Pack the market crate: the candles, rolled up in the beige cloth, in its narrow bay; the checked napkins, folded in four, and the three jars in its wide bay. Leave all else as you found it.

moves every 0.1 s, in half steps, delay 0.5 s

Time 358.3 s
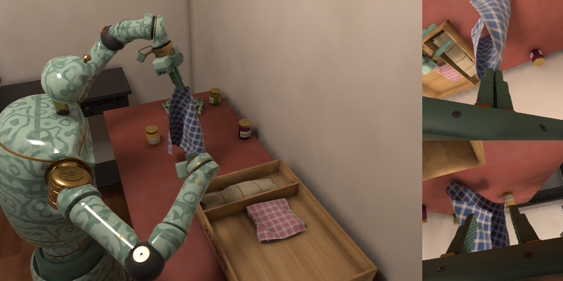C537 R478693472471557577407500465050e461678368 L474643512534594495535493593002e409617563

hold
hold
hold
hold
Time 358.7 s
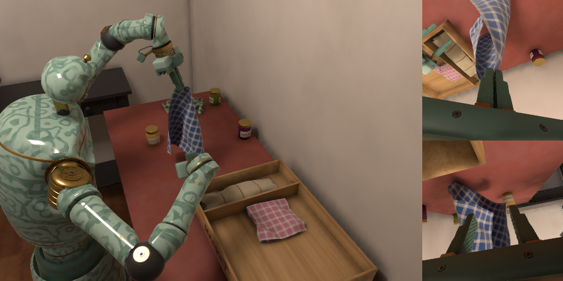C537 R478693472471557577407500465050e461678368 L474643512534594495535493593002e409617563

hold
hold
R483502519503500501493
R468504540504500502500
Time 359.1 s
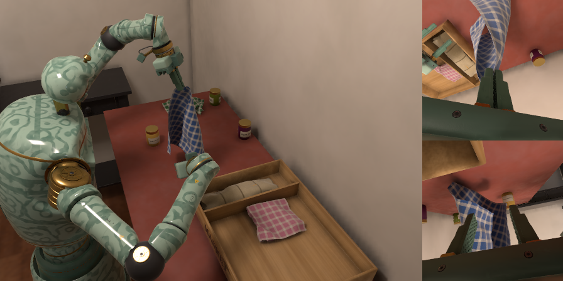C537 R478693472471557577407500465050e461678368 L474643512534594495535493593002e409617563

R459506549505500501500
R459506549505500501493
R458506548506500503500
R459506549506500503500
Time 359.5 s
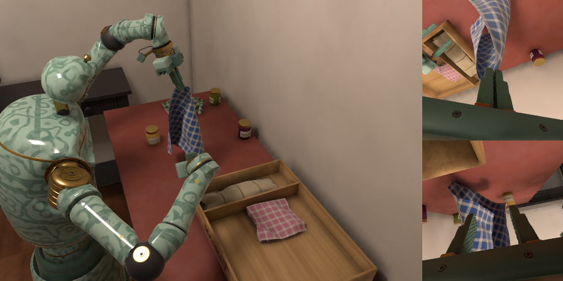C537 R477693473471557577406500465048e461679368 L474643512534594495535493593002e409617563

R459506549506500503500
R463506547505500501500
R473508537504500500500
R482512529
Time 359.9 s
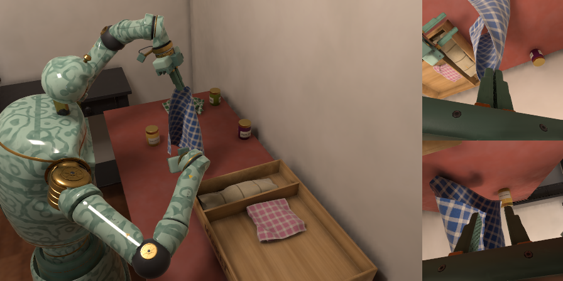C537 R470695482470554579407500464036e463681372 L474643512534594495535493593002e409617563

R487514526
R489514525
R489514525
R488514523
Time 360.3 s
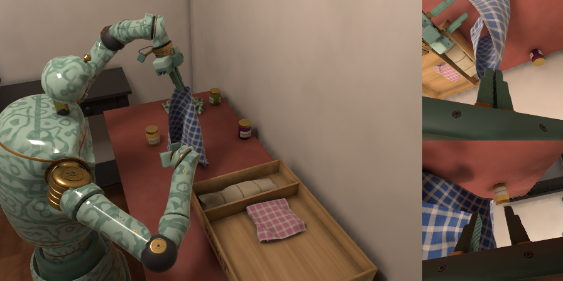C537 R462697493469550581407500464036e468685379 L474643512534594495535493593002e409617563

R493510516
hold
hold
hold
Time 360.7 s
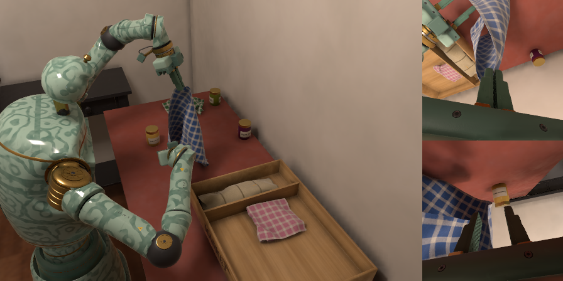C537 R460699498469550581407500464036e469687382 L474643512534594495535493593002e409617563

R500498500500500500497
R500500500500500500496
R501500502
hold
R501500502
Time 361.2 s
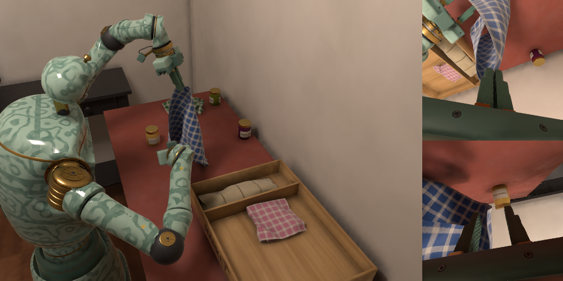C537 R459701501469550581407500464036e470689385 L474643512534594495535493593002e409617563

R501502502500500500497
hold
R499500498500500500497
R499498498
R500498500500500500497
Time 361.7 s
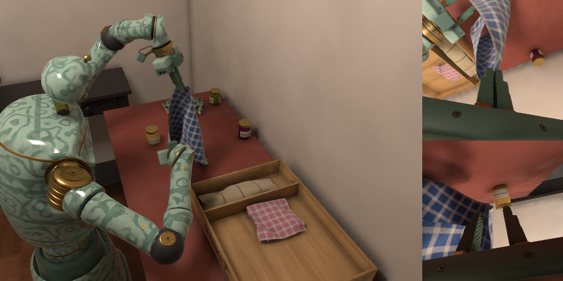C537 R459701501469550581407500464032e470689386 L474643512534594495535493593002e409617563

R498498501
R498498501500500500493
hold
R499500498500500500494
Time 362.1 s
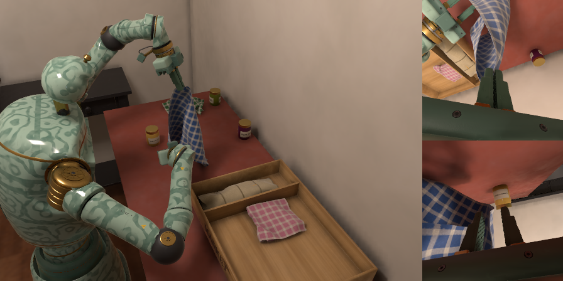C537 R460702501469550581407500464026e470689386 L474643512534594495535493593002e409617563

hold
R499500498500500500497
hold
R498498501500500500497
